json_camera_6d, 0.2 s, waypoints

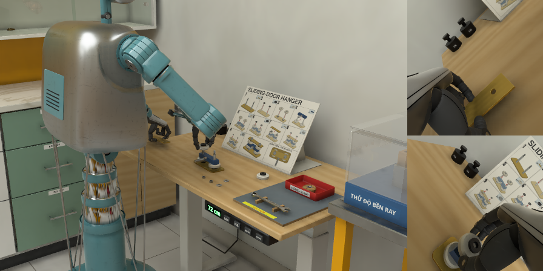R -5 40 2073, 0 95 30, 69 -22 69, 40, tips 16 23 124, 21 78 126, 4 79 125. L -200 28 2310, 0 95 30, -81 18 -56, 17, tips 17 -25 107, 17 -68 108, 6 -45 63. Base. Camera 749, 0 -95 -31
{"right": {"position": [-0.005, 0.040, 2.073], "rotation": [-0.728, -0.207, 0.653, 0.685, -0.220, 0.695], "gripper": 0.040, "thumb": [0.016, 0.023, 0.124], "index": [0.021, 0.078, 0.126], "middle": [0.004, 0.079, 0.125]}, "left": {"position": [-0.200, 0.028, 2.310], "rotation": [0.587, 0.240, -0.773, -0.809, 0.177, -0.560], "gripper": 0.017, "thumb": [0.017, -0.025, 0.107], "index": [0.017, -0.068, 0.108], "middle": [0.006, -0.045, 0.063]}, "base": [0.000, 0.000, 0.000]}

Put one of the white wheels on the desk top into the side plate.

{"right": {"position": [-0.003, 0.040, 2.075], "rotation": [-0.728, -0.206, 0.654, 0.685, -0.218, 0.695], "gripper": 0.026, "thumb": [0.017, 0.036, 0.121], "index": [0.020, 0.067, 0.124], "middle": [0.004, 0.075, 0.124]}, "left": {"position": [-0.200, 0.027, 2.310], "rotation": [0.587, 0.240, -0.773, -0.809, 0.177, -0.560], "gripper": 0.002, "thumb": [0.017, -0.030, 0.104], "index": [0.018, -0.059, 0.105], "middle": [0.006, -0.044, 0.064]}, "base": [0.000, 0.000, 0.000]}
